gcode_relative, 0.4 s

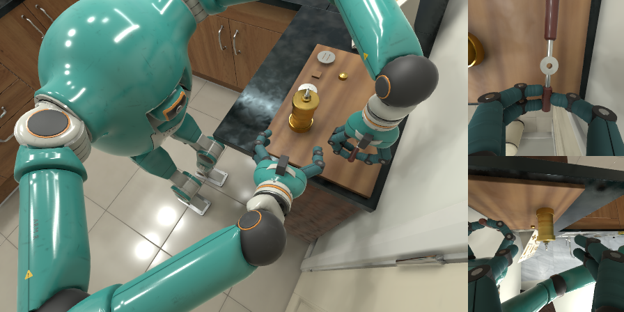R 491 0 960, -16 88 -45, -98 -18 -1, 88, tips 0 -53 146, 12 52 147, -12 52 147. L 615 78 889, 1 0 -100, 100 -7 1, 8, tips 0 14 128, 12 -11 130, -12 -11 130. Base. Camera 552 -244 1407, -31 33 -89, 86 50 -11

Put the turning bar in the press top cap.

T1 G91 G1 X0.0 Y0.0 Z0.0 A0.0 B0.0 C0.0 S88.5
T2 G91 G1 X-39.1 Y29.5 Z40.0 A-0.2 B0.1 C16.3 S0.0
